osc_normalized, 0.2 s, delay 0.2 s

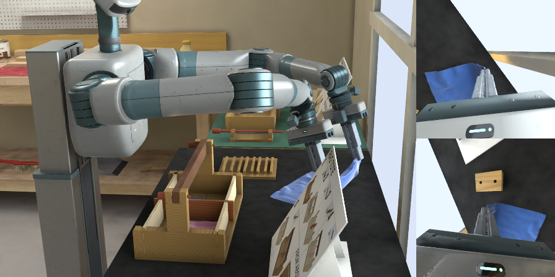R 678 -60 916, 30 -18 -94, -81 47 -35, 2. L 792 136 918, 30 -17 -94, 81 -47 35, 2. Base. Camera 597 -1639 1559, -15 94 -31, 99 15 -3

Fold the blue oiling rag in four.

[-0.195, 0.124, -0.064, -0.013, -0.031, 0.001, 1.00, -0.196, 0.122, -0.059, -0.016, -0.037, 0.002, 1.00, 0.000, 0.000, 0.000]
